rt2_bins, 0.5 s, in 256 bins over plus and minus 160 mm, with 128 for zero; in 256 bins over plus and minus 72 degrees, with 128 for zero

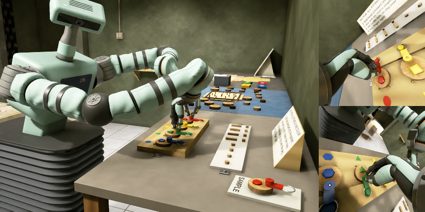R 600 -40 854, 0 0 -100, -66 75 0, 4, tips 12 31 104, 20 47 105, 5 47 105. L 597 127 854, 0 0 -100, -94 -35 0, 4, tips 13 -31 104, 20 -47 105, 5 -47 105. Base. Camera 852 -848 1118, -36 91 -23, 93 37 1

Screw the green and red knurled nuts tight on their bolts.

0 127 128 126 128 128 47 240 128 128 128 128 128 128 129 129 128 128 129 125 128 128 48 243 128 128 128 127 128 128 128 128 128 128 128 128
